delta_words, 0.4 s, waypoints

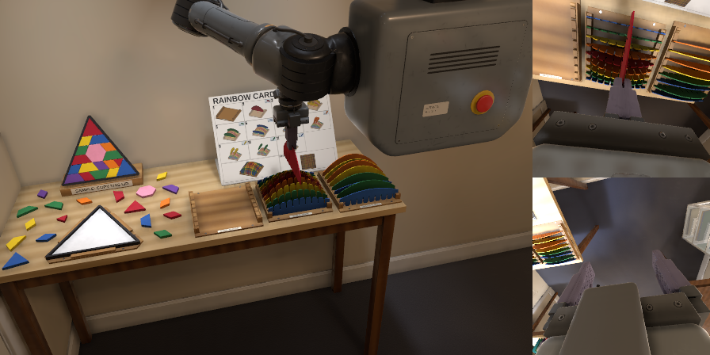R 630 429 1426, 0 100 0, 97 0 23, 94. L 49 647 1222, 0 100 0, 98 0 22, 2. Base. Camera 840, -2 53 85, 100 4 0

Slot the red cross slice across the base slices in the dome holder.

R right 0 tipaway 0 L down 31 tipaway 0 close 1 B500500500
